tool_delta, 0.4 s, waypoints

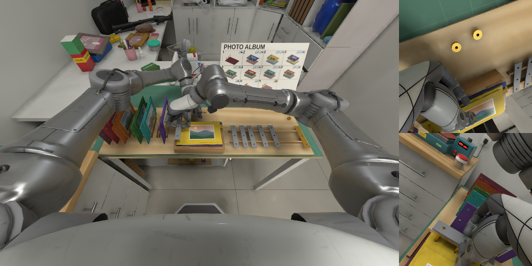R -85 436 333, -12 99 -10, -99 -12 -3, 6, tips 17 35 122, 18 66 124, 7 48 71, -11 45 63. L 3 454 423, 32 3 -95, -3 -100 -4, 5, tips 16 -35 134, 17 -66 135, 7 -47 80, -11 -44 71. Base. Head 0 55. Camera 540, 0 82 57, 100 0 0

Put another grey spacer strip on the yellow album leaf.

R500499506500500499494t500504499i501495498m500500499r500500500 L500500500t500500500i500500500m500500500r500500500 B500500500 E500500
